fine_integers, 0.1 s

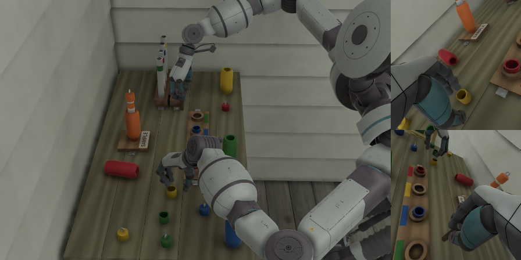R 753 -388 137, 0 -1 -100, 51 86 -1, 5, tips 21 44 153, 34 68 155, 8 69 154. L 741 78 76, 0 -1 -100, -87 49 -1, 47, tips 22 -24 153, 34 -92 155, 9 -91 154. Base. Camera 626 1314 1240, 3 -80 -60, -100 -4 0
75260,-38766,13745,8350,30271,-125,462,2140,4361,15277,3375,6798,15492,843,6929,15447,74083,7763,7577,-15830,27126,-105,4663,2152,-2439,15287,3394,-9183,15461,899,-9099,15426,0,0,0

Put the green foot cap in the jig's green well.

73968,-33063,13766,9929,29813,9,0,2262,5442,14951,3221,6144,15265,814,6394,15213,75723,12233,7412,-13537,28348,-94,4723,2162,-2493,15300,3368,-9215,15432,897,-9105,15421,1,5,1
